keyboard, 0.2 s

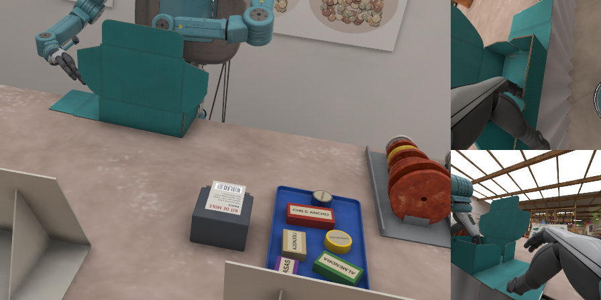R -381 687 1562, 72 54 -43, -4 -58 -81, 76, tips 15 2 125, 21 92 125, 4 92 125. L -111 707 1528, 45 88 13, 61 -41 68, 96, tips 16 12 123, 21 -99 126, 4 -106 125. Base. Camera 747, 6 50 87, 99 -12 0

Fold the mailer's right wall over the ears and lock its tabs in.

R> a17 f18 w13 k3 q1 L> x11 index 1 1 1
